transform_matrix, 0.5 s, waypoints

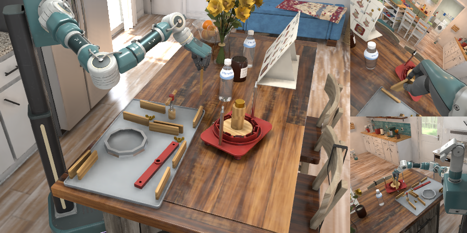R 580 -369 257, 7 10 -99, 88 -47 1, 0, tips 14 37 124, 16 57 126, 6 44 63, -10 42 56, -22 41 51. Base. Camera 79 -1581 904, 25 79 -56, 95 -31 -2
matrix: 0.467 0.882 0.066 0.580 0.876 -0.472 0.100 -0.369 0.120 0.011 -0.993 0.257; gripper: 0.000; thumb: 0.014 0.037 0.124; index: 0.016 0.057 0.126; middle: 0.006 0.044 0.063; ring: -0.010 0.042 0.056; little: -0.022 0.041 0.051
base: 0.000 0.000 0.000

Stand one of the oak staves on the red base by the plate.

matrix: 0.920 0.388 0.053 0.636 0.388 -0.922 0.011 -0.437 0.054 0.010 -0.999 0.223; thumb: 0.016 0.049 0.120; index: 0.018 0.046 0.122; ring: -0.011 0.043 0.056; little: -0.021 0.041 0.051
